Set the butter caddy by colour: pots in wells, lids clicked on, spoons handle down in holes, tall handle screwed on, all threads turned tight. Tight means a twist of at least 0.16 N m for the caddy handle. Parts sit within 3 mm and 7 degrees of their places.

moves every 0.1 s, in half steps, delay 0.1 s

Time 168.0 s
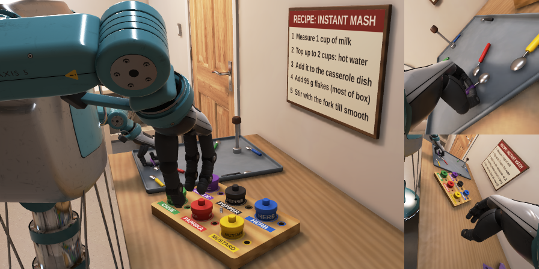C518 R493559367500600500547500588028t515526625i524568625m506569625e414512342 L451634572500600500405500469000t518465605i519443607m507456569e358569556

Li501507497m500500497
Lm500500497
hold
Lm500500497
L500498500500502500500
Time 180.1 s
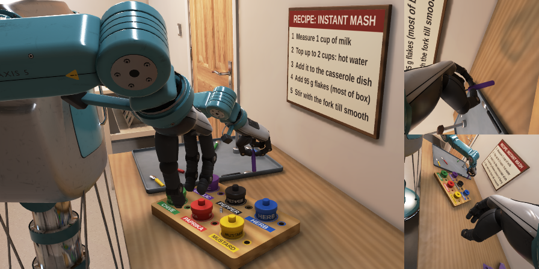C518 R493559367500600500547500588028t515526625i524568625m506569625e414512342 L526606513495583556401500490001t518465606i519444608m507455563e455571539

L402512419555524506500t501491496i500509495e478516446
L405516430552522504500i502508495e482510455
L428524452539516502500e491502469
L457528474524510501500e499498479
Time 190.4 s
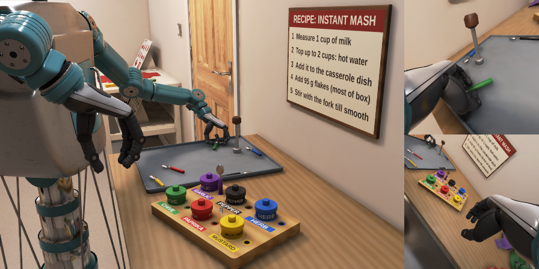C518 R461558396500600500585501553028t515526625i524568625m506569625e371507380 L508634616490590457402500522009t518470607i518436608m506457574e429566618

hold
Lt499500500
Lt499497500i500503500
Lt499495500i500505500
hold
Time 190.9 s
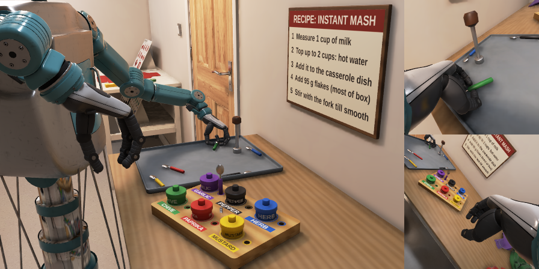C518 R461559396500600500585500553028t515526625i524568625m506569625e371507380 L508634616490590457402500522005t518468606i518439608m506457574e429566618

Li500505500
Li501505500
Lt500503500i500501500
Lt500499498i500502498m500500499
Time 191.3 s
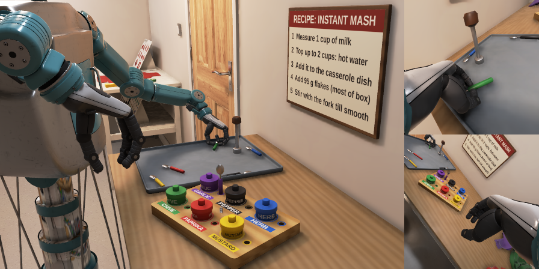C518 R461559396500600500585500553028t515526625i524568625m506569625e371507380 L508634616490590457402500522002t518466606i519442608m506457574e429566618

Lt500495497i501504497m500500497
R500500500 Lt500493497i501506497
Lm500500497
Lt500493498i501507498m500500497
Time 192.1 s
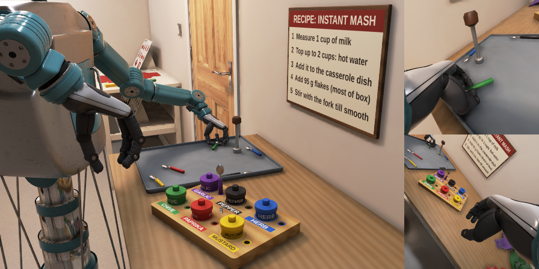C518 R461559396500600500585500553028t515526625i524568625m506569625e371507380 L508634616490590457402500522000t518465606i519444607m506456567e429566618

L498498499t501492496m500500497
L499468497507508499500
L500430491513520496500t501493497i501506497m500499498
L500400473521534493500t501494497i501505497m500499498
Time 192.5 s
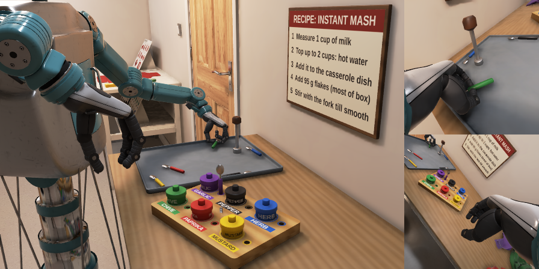C518 R461559396500600500585501553028t515526625i524568625m506569625e371507380 L508627616489592462404500528000t518465606i519444607m506456564e426565621

L495390453528542489500t501493497i501506497
L490396430530548486500t501492496i501507496
L488406413529550483500
L485418401525550481500
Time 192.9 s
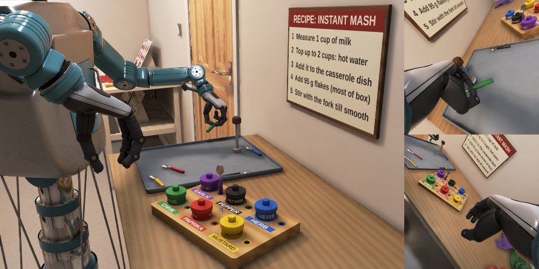C518 R461559396500600499585501553028t515526625i524568625m506569625e371507380 L506606603490599487419500558000t518465606i519444607m506455562e421559628

L483430391524548479500
L482442385523548476500
L481452383520550474500
L480460380516550472500t501493497i501506497
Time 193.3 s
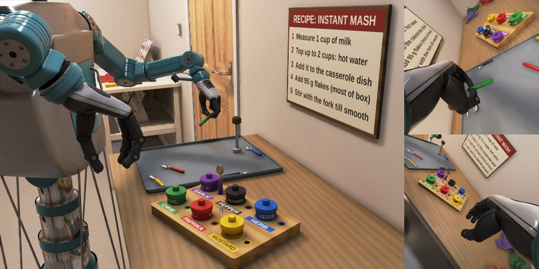C518 R461559396500600499585501553028t515526625i524568625m506569625e371507380 L502592577510599507448499585000t518465606i519444607m506455562e424558628

L481468378514548471500t501492496i501507496
L479474377513548471500t501495498i501504498
L479480377509548469500t501496498
L477486376505548467500t501495498
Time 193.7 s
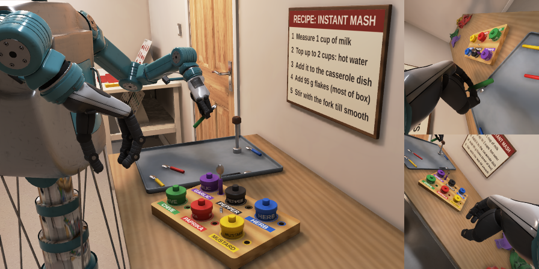C518 R461559396500600499585501553028t515526625i524568625m506569625e371507380 L498587554531595508477499597001t518465606i519444607m506455562e431562621

L478492379504548466500t501494497i501505497
L478498379501550467500t501493497i501506497
L480504380497550465500t501492496i501507496e516532446
L479510382495548466500e510530445
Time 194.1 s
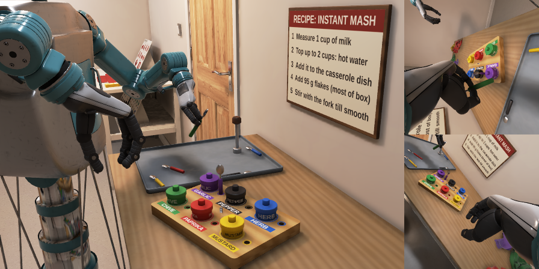C518 R461559396500600499585501553028t515526625i524568625m506569625e371507380 L494586528555583493513500599000t518465606i519444607m506455562e436568610

L478516384492548467500t501491496i502508496e508526448
L480522385488548467500
L483530386485548468500
L484542389483548471500
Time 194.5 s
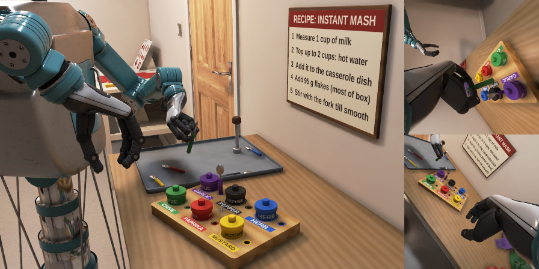C518 R461559396500600499585501553028t515526625i524568625m506569625e371507380 L490590502566567466546500589000t518465606i520444608m506455562e438573599

L485552396480548472500
L487564415480546477500e518504460
L492572436481540479500e516502459
L497570458483532485500e506506462
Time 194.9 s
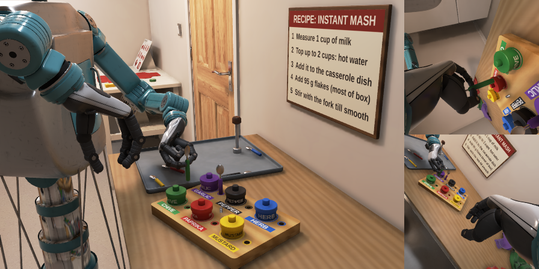C518 R461558396500600499585501553028t515526625i524568625m506569625e371507380 L486604480559547434575500567000t518465606i520444608m506455562e442574589

L501564480488522489500e493514465
L501546494492512494500e488514476
Lt501494497i499506497
L502504501t501496498i499504498
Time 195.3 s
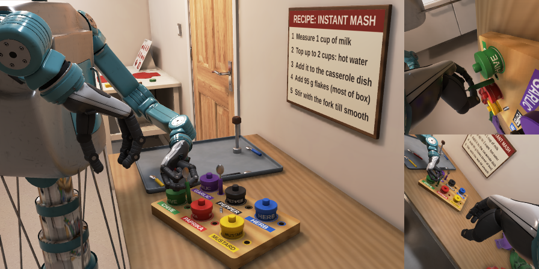C518 R461558396500600499585501553028t515526625i524568625m506569625e371507380 L486611478555541427579500561000t518465606i520444608m506455562e440576584

hold
Lm500500501
hold
hold
hold
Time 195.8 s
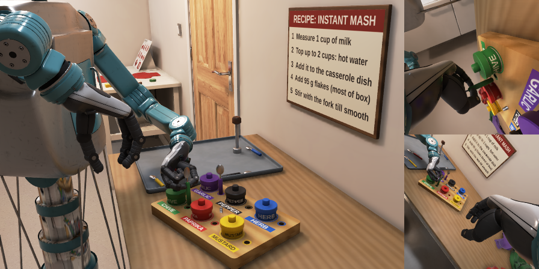C518 R461559396500600500585501553028t515526625i524568625m506569625e371507380 L486611479555541428579500561001t519465606i519444608m506455563e440576584

L497500501503500504500
L494502499504500504500
L496506500503500504500
L498510499
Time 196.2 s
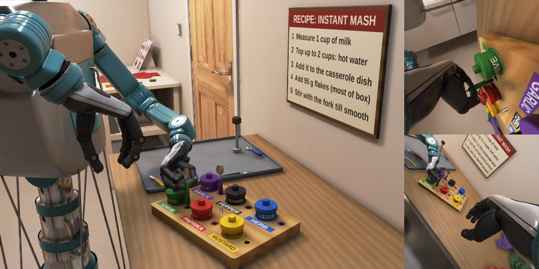C518 R461559396500600500585501553028t515526625i524568625m506569625e371507380 L486612479554544428579501561001t519465606i519444608m506455563e441576584

L498512499
L500512500
L500514500
L500514500
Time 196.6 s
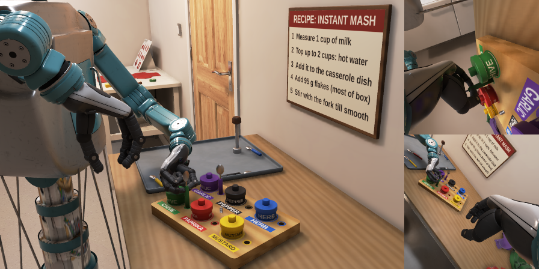C518 R461559396500600500585501553028t515526625i524568625m506569625e371507380 L486614479554544428579501561001t519465606i519444608m506455563e440577583

L500516500
L500516500
hold
L500504500
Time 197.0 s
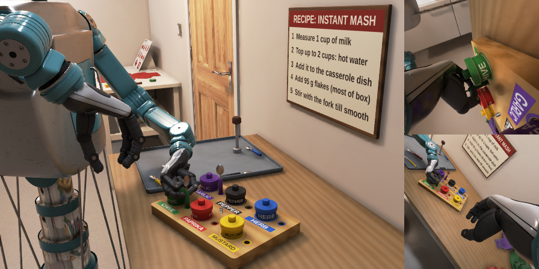C518 R461559396500600500585501553028t515526625i524568625m506569625e371507380 L486617479554544428579501561001t519465606i519444608m506455563e439577582

hold
hold
Lt500497499i500503499
Lt500499500i500501500
Lt500501500i500499500
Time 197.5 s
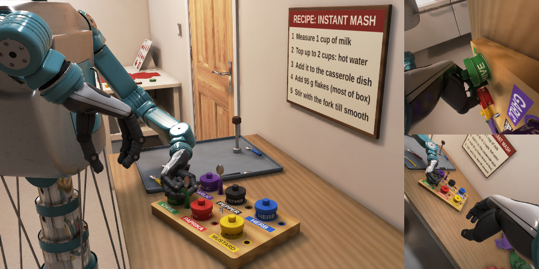C518 R461559396500600500585501553028t515526625i524568625m506569625e371507380 L486617478554544428579501561001t519466607i518443608m506455563e439577582

hold
Lt500502500i500498500
Lt500503501i500498500
Lt500505500i499494499m500500502
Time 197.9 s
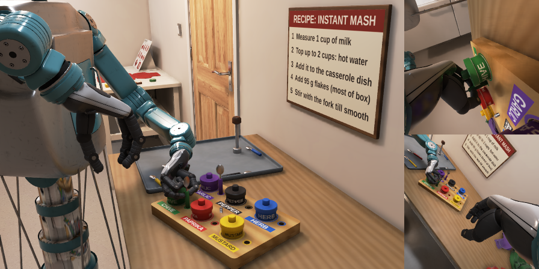C518 R461559396500600500585501553028t515526625i524568625m506569625e371507380 L486617478554544428579501561005t519468607i518441608m506455563e439577582

Lt499502499i499495499m500501505
Lt499500499m500501507
Lm500501507
L498496504m500500505
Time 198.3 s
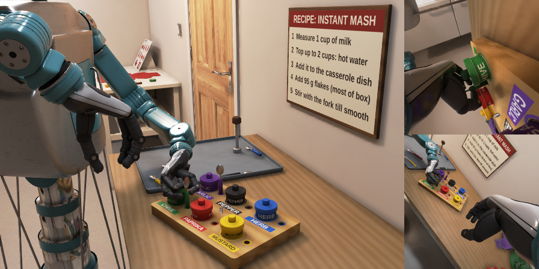C518 R461559396500600500585501553028t515526625i524568625m506569625e371507380 L486617478554544428579501561008t518470606i518436607m506457571e439577582

L487478518
L476456530m500500502
L480422530
L492394525
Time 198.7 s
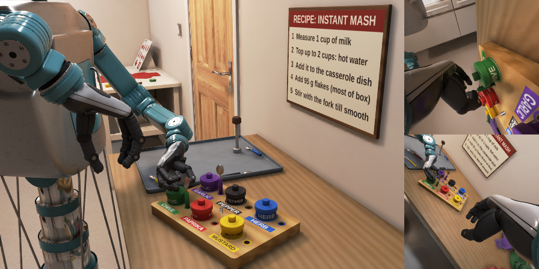C518 R461558396500600500585500553028t515526625i524568625m506569625e371507380 L482608484555544429579501561008t518470606i518436607m506457574e439575591

L495386533
L491392549e520456566
L487412570
L486434580
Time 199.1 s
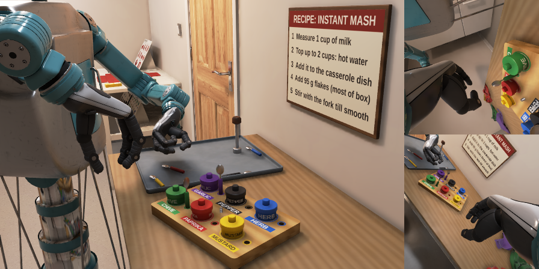C518 R461559396500600500585500553028t515526625i524568625m506569625e371507380 L480586494555544429579501561008t518470606i518436607m506457574e443566605

L485466573
L490492555500502500500
L496502530
hold
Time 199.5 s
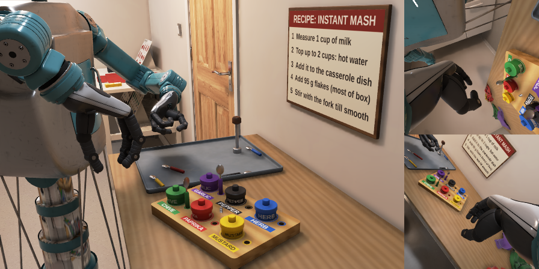C518 R461558396500600500585500553028t515526625i524568625m506569625e371507380 L478581506554544428580500561008t518470606i518436607m506457574e439562616

L500500500
hold
L503500504502498501500
L516494526509486509500t500498499i500502499
L530488551518474518500t500498500i500502500
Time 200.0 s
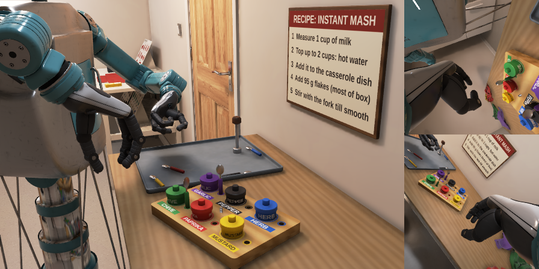C518 R461559396500600500585501553028t515526625i524568625m506569625e371507380 L479581507555546430579501562008t518470606i518436607m506457574e439561617

L542488573525466526500i500501500
L547492584527462531500t500497499i500503499m500500498
L546496591528458534500t500501500i500501500m500499500
L538502593526458538500t500499500i500502500m500499500
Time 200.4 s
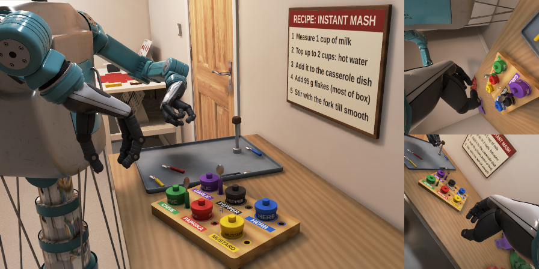C518 R461559396500600500585500553028t515526625i524568625m506569625e371507380 L488580524559567455560501580004t518467605i518438607m506457573e440551624

L520514593520458539500t500500501i500501501m500500502
L496526588518458540500i500501500m500500501
L461540559515458541500t500497499i500503499m500500499
L431548526512458542500t500498500i500501500m499500500
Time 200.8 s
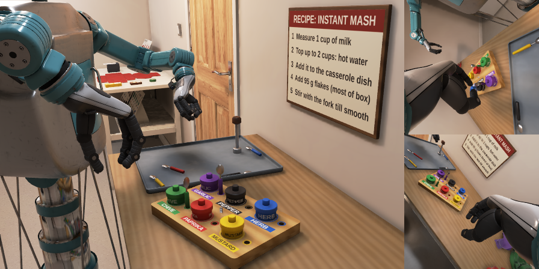C518 R461559396500600500585500553028t515526625i524568625m506569625e371507380 L490585543546587483532501595004t518467606i518439608m506457574e436545631

L419554497510458543500t500499499i500502499m500500499
L418556481505458543500t500500501i500501501m500500501
L421558471500458545500t500501500i500501500
L424562468497458546500t500498499i500502499m500500499
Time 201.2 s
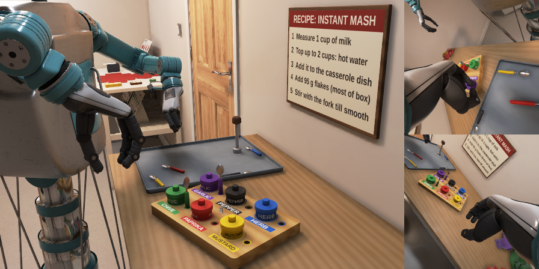C518 R461559396500600500585500553028t515526625i524568625m506569625e371507380 L472597543519598499502501600001t518465606i518441608m506457574e432550630

L430570469495458545500t500497500i500503500m500500501
L438578471492458543500t500499500i500501500m500499500
L452586476488458541500t500500501i500501501m500500501
L465590485486460538500t500497501i501504501
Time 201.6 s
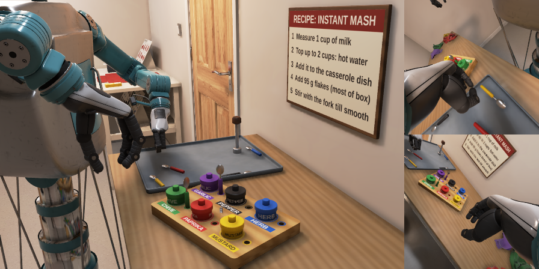C518 R461559396500600500585500553028t515526625i524568625m506569625e371507380 L456615537483598494467500594000t518464606i518443608m506456574e425560626

L479578492488470528500
L492560498492480516500t500496500i501505499
L498532499t500496500i500503499
L500512500499498502500t500500499i500501499
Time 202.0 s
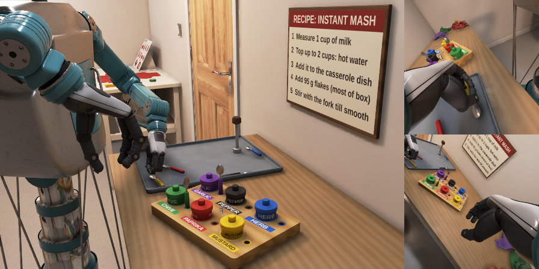C518 R461559396500600500585501553028t515526625i524568625m506569625e371507380 L452627535471594484452500588000t518460607i519447608m506457574e421564624

Lt500499498i500503498m500500499
Lm500500497
Lt500498499i500503499m500500497
Lm500500497
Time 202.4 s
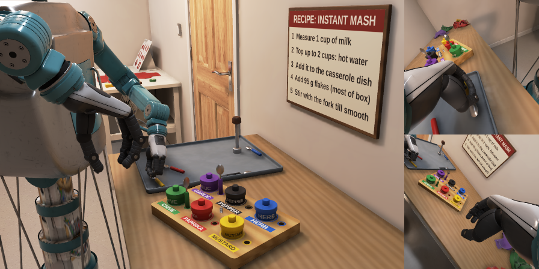C518 R461559396500600500585501553028t515526625i524568625m506569625e371507380 L452628535471594484453500588000t518460606i519449607m506457572e421564624

L503498499m500500497
hold
hold
hold
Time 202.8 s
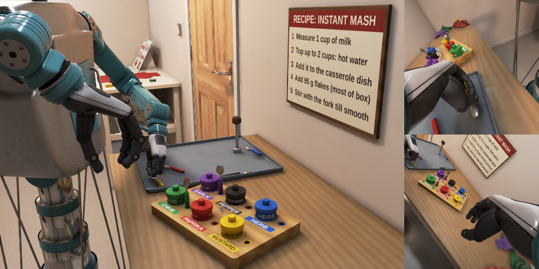C518 R461559396500600500585501553028t515526625i524568625m506569625e371507380 L453627535471594484453500588000t517460606i519449608m507457569e421564624

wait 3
L500514500
L500528500
L500530500
L501524503
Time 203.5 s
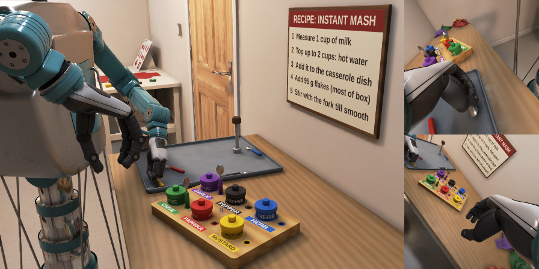C518 R461559396500600500585501553028t515526625i524568625m506569625e371507380 L453632535471594484453500588000t517460606i519449608m507457569e421566623

L510512507i500501499
L521504511t500499499
L529500514
L526500515t501496498i501504498
